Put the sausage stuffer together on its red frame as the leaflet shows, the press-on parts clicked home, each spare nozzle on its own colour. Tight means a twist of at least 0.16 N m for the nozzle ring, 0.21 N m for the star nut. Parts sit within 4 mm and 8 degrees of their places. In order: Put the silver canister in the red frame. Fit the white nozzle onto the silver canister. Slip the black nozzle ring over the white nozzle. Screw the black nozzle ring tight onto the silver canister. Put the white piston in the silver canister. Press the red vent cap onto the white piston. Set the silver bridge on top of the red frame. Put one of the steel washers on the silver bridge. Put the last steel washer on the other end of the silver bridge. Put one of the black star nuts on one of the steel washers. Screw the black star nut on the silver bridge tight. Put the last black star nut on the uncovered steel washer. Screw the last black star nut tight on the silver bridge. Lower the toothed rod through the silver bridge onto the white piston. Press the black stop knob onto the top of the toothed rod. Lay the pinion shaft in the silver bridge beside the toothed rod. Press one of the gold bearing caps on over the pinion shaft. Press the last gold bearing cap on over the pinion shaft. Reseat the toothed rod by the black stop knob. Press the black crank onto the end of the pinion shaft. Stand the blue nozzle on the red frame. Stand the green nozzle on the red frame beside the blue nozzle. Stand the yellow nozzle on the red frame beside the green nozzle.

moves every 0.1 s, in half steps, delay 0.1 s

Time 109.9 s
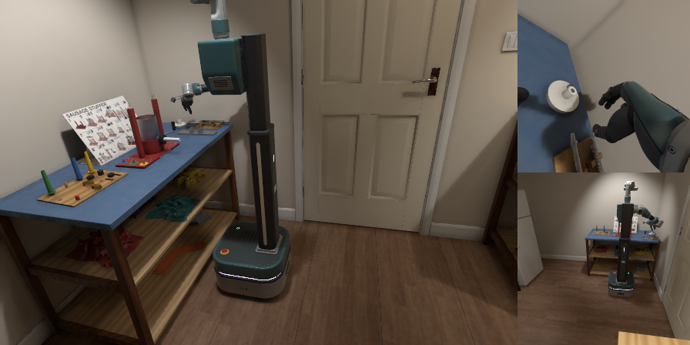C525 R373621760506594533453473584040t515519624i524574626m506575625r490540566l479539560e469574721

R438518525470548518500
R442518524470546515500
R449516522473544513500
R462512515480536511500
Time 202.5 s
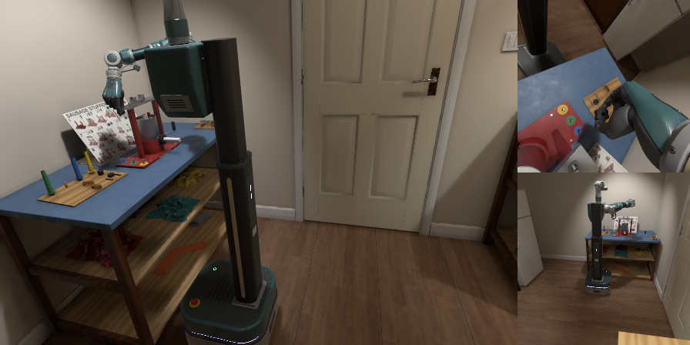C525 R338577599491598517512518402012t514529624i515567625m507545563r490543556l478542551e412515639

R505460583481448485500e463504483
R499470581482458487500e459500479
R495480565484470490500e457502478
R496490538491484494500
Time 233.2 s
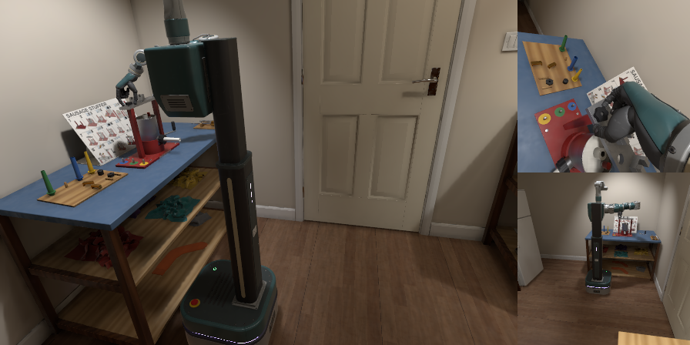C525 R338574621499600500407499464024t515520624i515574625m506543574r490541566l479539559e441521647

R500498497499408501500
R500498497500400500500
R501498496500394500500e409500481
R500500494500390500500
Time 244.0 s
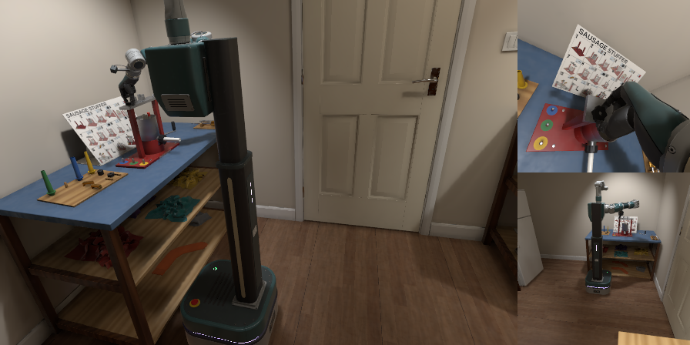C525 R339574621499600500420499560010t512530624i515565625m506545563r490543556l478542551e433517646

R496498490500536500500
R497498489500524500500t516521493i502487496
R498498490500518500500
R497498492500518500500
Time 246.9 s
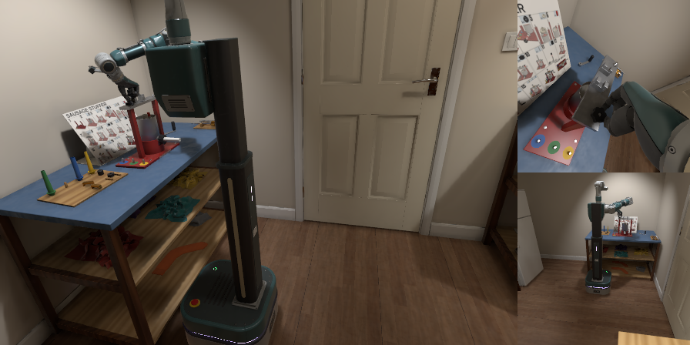C525 R340575620499600500530500595000t501542620i516561624m507545562r490543556l478542551e403509633

hold
Rt514513496i503483493
hold
R489498494497498500500t513507499i502488496m500500502r500500501l500500501
R482496493496496501500t510493502i500501500m500498504r500498506l500499503
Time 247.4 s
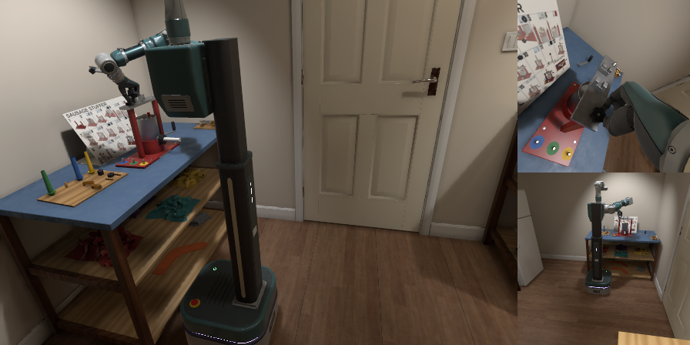C525 R341575620500600501530499595000t503542620i516559624m507545562r490543556l478542551e404509634

R482496493496496501500t508481503i499513501m500500507r500498505l500499505
R484496493497494500500t509479503i499514501m500499509r500498508l501498507
R490498496499474499500t512482502i499512500
R500500497499448499500t509491501i500506500r500500504l501499503
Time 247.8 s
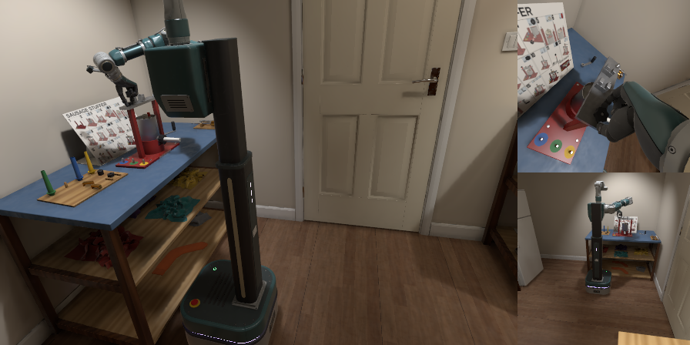C525 R338574620499600500526501597020t510523623i515572625m507544571r490540563l478540557e403509633

R510498499499422501500t504498501i500501500m500500502
R508498497499404501500t500502500i500499500l500500501e581504538
R503498497500394500500t499503500i500498500e592510538
R500498497500392500500
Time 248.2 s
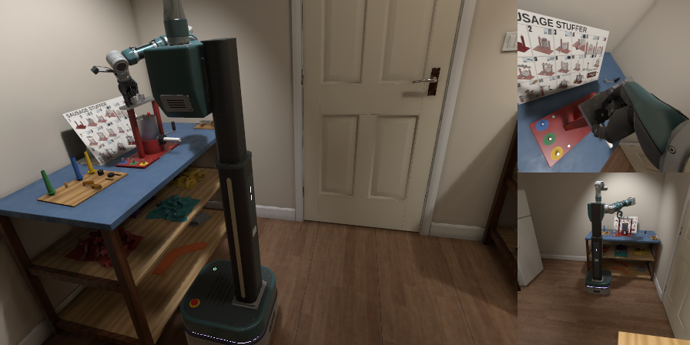C525 R339574620499600499467501594026t516519624i515575625m507543574r490540566l479539559e414510639

R500500497500392500500
R500500497499394501500e596532525
R500498497499400501500
R501498496499408501500
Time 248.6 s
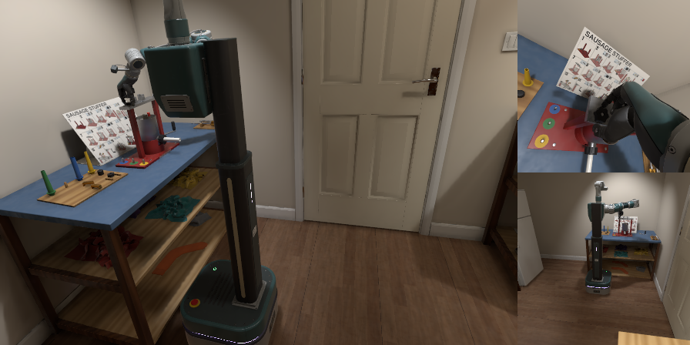C525 R339574620500600500410500545024t515520624i515574625m507543574r490540566l479539560e434515645

R500500497499414501500t500504500i500496500
R500498500499422501500
R500498500499438501500t500504500i500496500
R500498497497468503500t500504500i500496500
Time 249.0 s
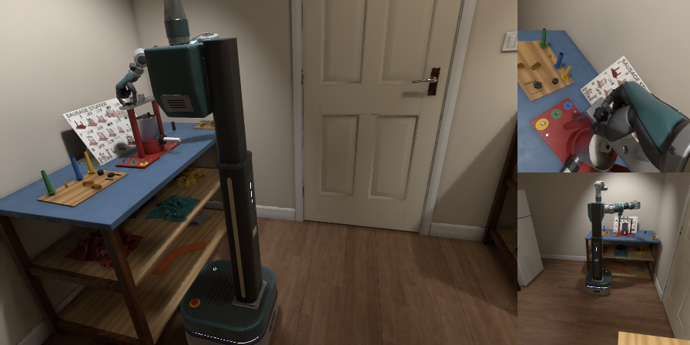C525 R338574620499600500401499487019t515523624i515571625m507543574r490540566l479539560e442519647

R500498497499490501500i500496500
Rt500499500i500496500
Ri500496500
R501500496500504500500t500506499i501495499l500500499
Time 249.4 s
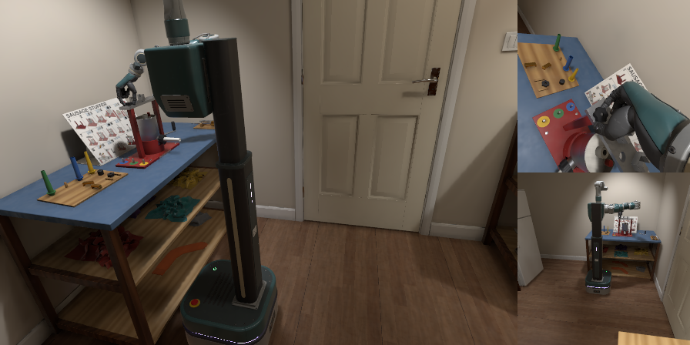C525 R338574620498600500403498478016t515524624i515567625m507543574r490540566l479539560e442520647

R503500497500510500500t501515497i502488497m500500497r500500497l500500497
R503498497500520500500t501516496i502487496l501500497e501490499
R503498497500536500500t501515496i502486495m500500497r500500497
R501498496500548500500i502485495m500500497r500500497l501501498
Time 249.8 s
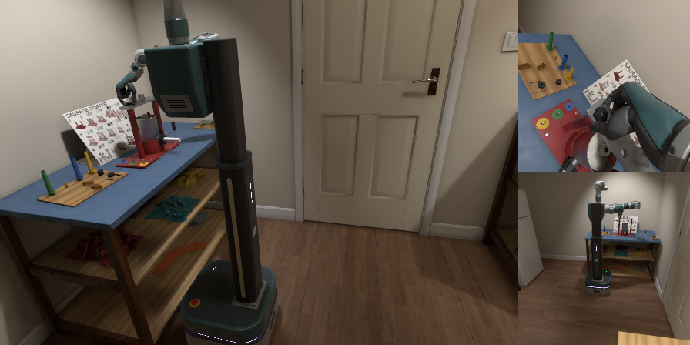C525 R338574620499600499401499488013t515527624i516565625m507543572r490540563l479539557e442519647

R501498496500552500500t503515496m500500497l500500498
R503498497500552500500t505516496i501484495m500500497r500500497l500500498
R503498497501554499500t508518495i501482494m500500497r500500497l500500498
R503498497501554499500t510520494i502480493m500500497l500501498
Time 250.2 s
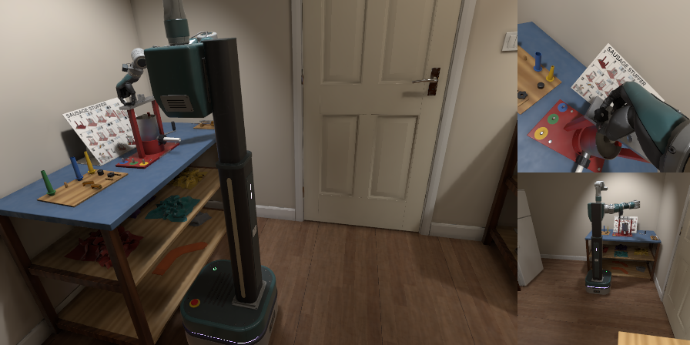C525 R338574620499600499403499525012t510528624i516565625m507544568r490540560l479540555e440518646

R503498497500554500500i502481494m500500497r500501497l500501498
R503498497500548500500t513521494m500500497l500501498e467482493
R503498497501536499500t515521494m500501498
R501498496500490500500t517520494m500501498r499501499l500501499
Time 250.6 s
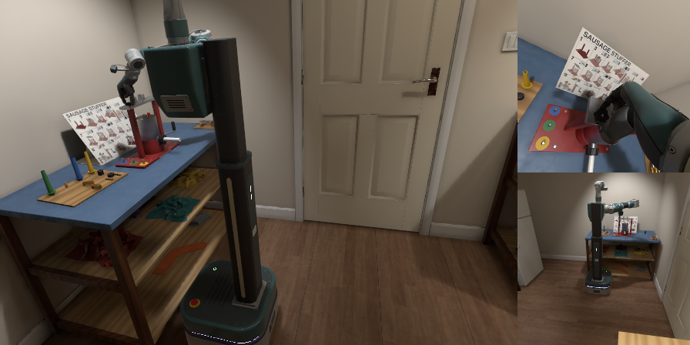C525 R338574621499600499418500557010t508528623i516564625m507544564r490541557l478541552e434515645

R498498490
hold
Rt510519494r500502499
hold
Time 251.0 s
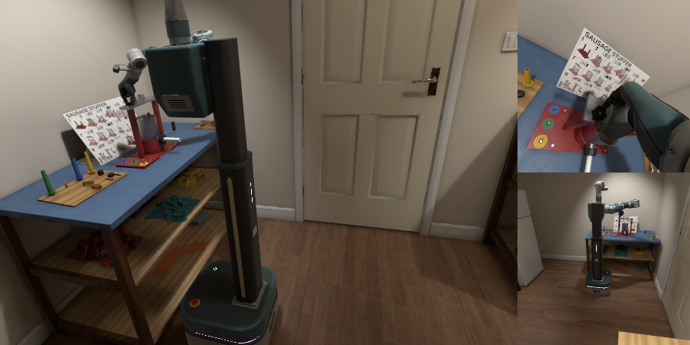C525 R339574621499600499414499551010t513529624i515564625m507545563r490542556l478542551e435515646

R497498489499508501500
R497498489499536501500
R497498489500552500500
R497498489500536500500t513519494
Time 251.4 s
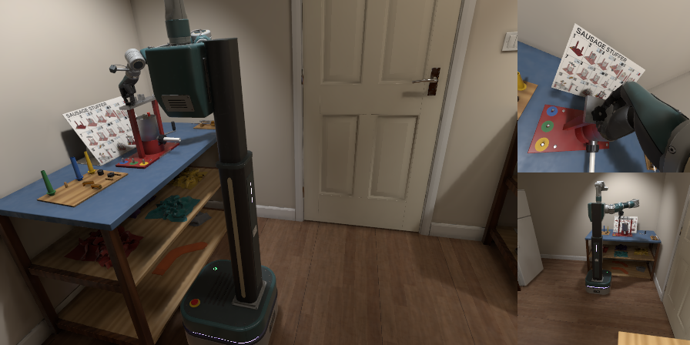C525 R339574621498600499424499564010t510529623i515563625m507545563r490543556l478542551e433515645

hold
Rt518520494
hold
R497498489500504500500
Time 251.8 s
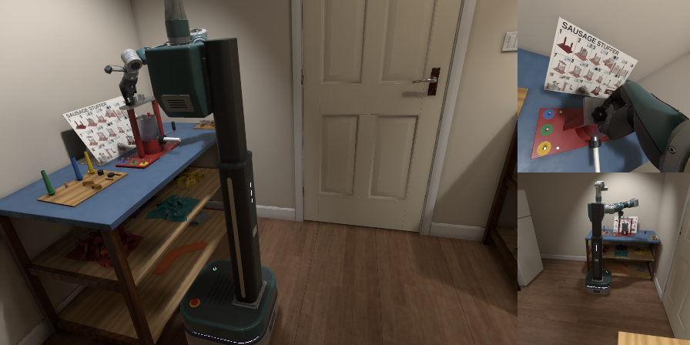C525 R339574621498600499431499572009t508530623i516563625m507545563r490543556l478542551e429514644

R497498489500518500500
R496498487500524500500
R496498487497516500500
R496498487497506500500
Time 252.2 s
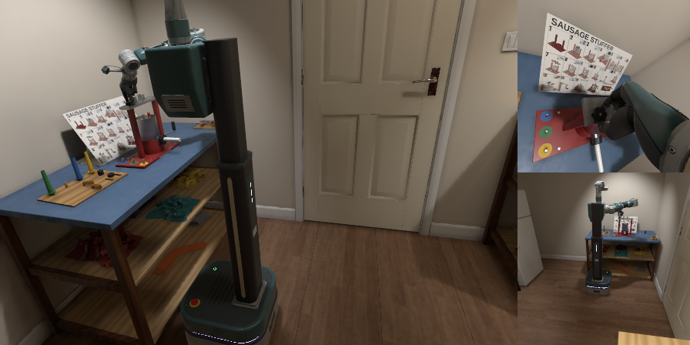C525 R339574621499600500439499579009t507530623i516563625m507545563r490543556l478542551e426513643

hold
hold
R499498493t512512497i501489496
R499496496499498501500t503503500i500497500
R499476496t500499500i500501500
